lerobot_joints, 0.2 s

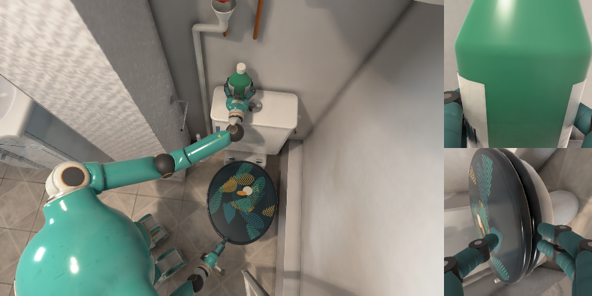R joints -4 3 -4 98 50 -12 125, 352 -192 450, 80 21 -55, -54 -14 -83, 46, tips 0 -32 146, 12 31 147, -12 31 146. L joints 83 3 10 53 -85 -61 166, 797 268 870, 69 73 0, 73 -69 0, 50, tips 0 43 143, 12 -24 144, -12 -24 144. Torso joints 336. Camera 355 -184 1823, 20 26 -94, 79 -62 0
{"right_j1.pos": -3.8, "right_j2.pos": 2.9, "right_j3.pos": -4.1, "right_j4.pos": 98.0, "right_j5.pos": 50.4, "right_j6.pos": -12.1, "right_j7.pos": 124.7, "right_grip.pos": 37, "right_thumb_x.pos": 0.0, "right_thumb_y.pos": -32.2, "right_thumb_z.pos": 145.5, "right_index_x.pos": 11.5, "right_index_y.pos": 31.1, "right_index_z.pos": 146.8, "right_middle_x.pos": -11.5, "right_middle_y.pos": 31.1, "right_middle_z.pos": 146.5, "left_j1.pos": 82.6, "left_j2.pos": 2.7, "left_j3.pos": 9.6, "left_j4.pos": 52.9, "left_j5.pos": -85.2, "left_j6.pos": -60.8, "left_j7.pos": 166.0, "left_grip.pos": 39, "left_thumb_x.pos": 0.0, "left_thumb_y.pos": 42.8, "left_thumb_z.pos": 142.5, "left_index_x.pos": 11.5, "left_index_y.pos": -23.9, "left_index_z.pos": 144.3, "left_middle_x.pos": -11.5, "left_middle_y.pos": -23.6, "left_middle_z.pos": 144.2, "t1.pos": 336.0}

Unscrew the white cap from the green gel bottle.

{"right_j1.pos": -3.7, "right_j2.pos": 3.0, "right_j3.pos": -4.1, "right_j4.pos": 98.0, "right_j5.pos": 50.4, "right_j6.pos": -12.0, "right_j7.pos": 124.7, "right_grip.pos": 37, "right_thumb_x.pos": 0.0, "right_thumb_y.pos": -32.6, "right_thumb_z.pos": 145.7, "right_index_x.pos": 11.5, "right_index_y.pos": 31.4, "right_index_z.pos": 146.9, "right_middle_x.pos": -11.5, "right_middle_y.pos": 30.6, "right_middle_z.pos": 146.7, "left_j1.pos": 82.7, "left_j2.pos": 2.7, "left_j3.pos": 9.7, "left_j4.pos": 52.8, "left_j5.pos": -85.1, "left_j6.pos": -60.8, "left_j7.pos": 165.8, "left_grip.pos": 41, "left_thumb_x.pos": 0.0, "left_thumb_y.pos": 44.6, "left_thumb_z.pos": 142.5, "left_index_x.pos": 11.5, "left_index_y.pos": -26.0, "left_index_z.pos": 144.5, "left_middle_x.pos": -11.5, "left_middle_y.pos": -25.7, "left_middle_z.pos": 144.4, "t1.pos": 336.1}
